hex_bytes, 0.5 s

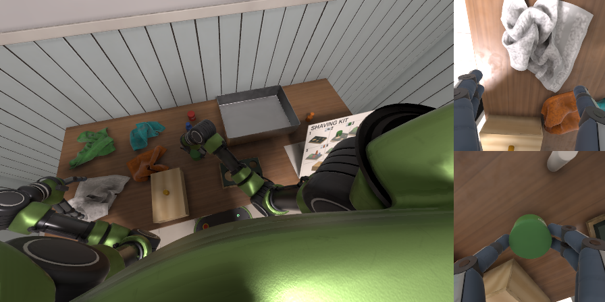R -155 739 341, 0 100 1, 98 0 -22, 50, tips 0 -34 145, 12 34 146, -12 34 147. L -567 647 109, 0 100 0, -23 0 97, 126, tips 0 75 145, 12 -74 147, -12 -74 147. Base. Camera 810, 0 90 43, 100 0 0

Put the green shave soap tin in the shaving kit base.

6BCBF079C800800800B77800800800800800800800800800800800800800800800000800800800800800800800800800800800800
